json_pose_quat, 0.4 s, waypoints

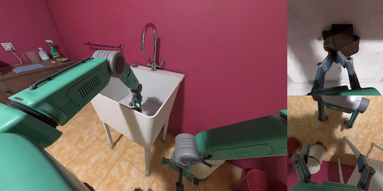R 328 10 642, 0 0 -100, 0 100 0, 116. L 626 419 611, 7 2 -100, -21 98 0, 7. Base. Head 32 34. Camera 120 49 1182, 70 43 -57, 52 -85 0
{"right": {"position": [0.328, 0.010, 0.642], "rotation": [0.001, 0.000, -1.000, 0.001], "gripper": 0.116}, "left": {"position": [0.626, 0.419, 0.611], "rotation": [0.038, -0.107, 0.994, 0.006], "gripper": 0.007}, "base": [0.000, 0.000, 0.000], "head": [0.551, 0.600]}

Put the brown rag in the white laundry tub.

{"left": {"position": [0.626, 0.419, 0.607], "rotation": [0.039, -0.106, 0.994, 0.005], "gripper": 0.006}, "base": [0.001, 0.000, 0.000], "head": [0.543, 0.600]}
